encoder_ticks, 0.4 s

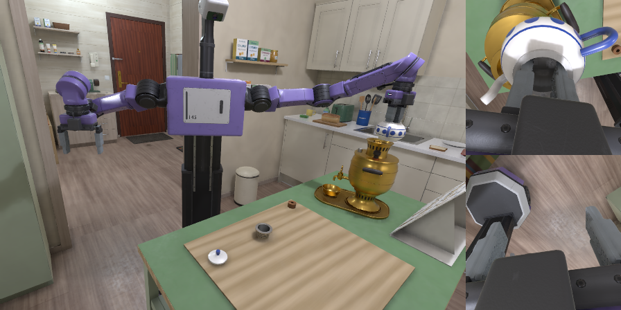R joints 141 114 56 132 -35 -148 83, 320 -430 284, 0 0 -100, 0 -100 0, 94. L joints 142 85 66 60 -34 -156 42, 365 704 414, 0 0 -100, 7 -100 0, 24. Torso joints 835. Base. Camera 1181 -79 578, -92 18 -34, 17 98 6
3653,3348,2685,3545,1653,361,2990,94,3664,3014,2794,2729,1658,275,2529,24,835,0,0,2048

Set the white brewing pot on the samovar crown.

3653,3349,2685,3545,1653,360,2989,94,3665,3014,2794,2730,1661,271,2534,29,835,0,0,2080
